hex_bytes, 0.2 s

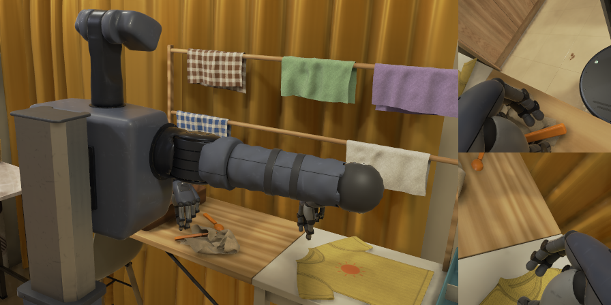R 242 568 1174, 0 100 0, -11 0 99, 34, tips 15 22 124, 23 71 125, 6 71 125, -10 40 66, -21 39 60. L -131 622 1312, 0 100 0, -42 0 91, 26, tips 15 -26 125, 23 -67 125, 6 -67 125, -10 -40 66, -21 -39 60. Base. Camera 680, 1 28 96, 100 -4 0

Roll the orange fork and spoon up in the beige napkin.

800800800800800800A6680080080080080080080080080080080080080080080080A7E183880A7F792BBA6800800800800800800800800800800800800800800800800800800
